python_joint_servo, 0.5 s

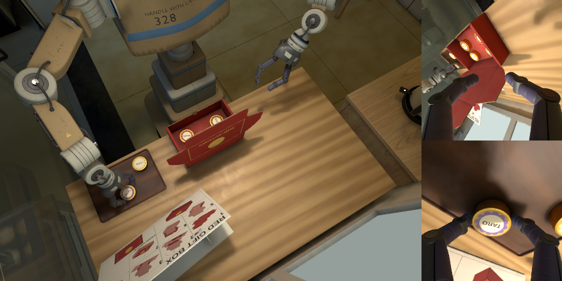R joints 98 49 -123 67 -53 15 -16, 493 -455 824, 19 9 -98, -63 77 -5, 50, tips 0 -33 146, 0 33 147. L joints 107 48 -103 106 -44 22 40, 433 135 1003, 12 -66 -74, 53 67 -51, 39, tips 0 28 146, 0 -27 146. Torso joints 472. Base. Camera 785 -264 1808, -31 16 -94, 49 87 -1
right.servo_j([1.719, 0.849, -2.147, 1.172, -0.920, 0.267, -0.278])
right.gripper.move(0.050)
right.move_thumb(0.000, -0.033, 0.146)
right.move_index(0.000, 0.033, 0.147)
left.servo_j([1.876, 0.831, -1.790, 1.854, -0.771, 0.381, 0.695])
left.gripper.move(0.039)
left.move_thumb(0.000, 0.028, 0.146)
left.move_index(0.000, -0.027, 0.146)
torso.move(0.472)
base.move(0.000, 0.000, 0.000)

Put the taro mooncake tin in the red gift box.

right.servo_j([1.853, 0.895, -2.060, 1.540, -1.070, 0.120, -0.032])
right.gripper.move(0.035)
right.move_thumb(0.000, -0.022, 0.144)
right.move_index(0.000, 0.016, 0.143)
left.servo_j([1.876, 0.832, -1.790, 1.853, -0.771, 0.382, 0.695])
left.gripper.move(0.038)
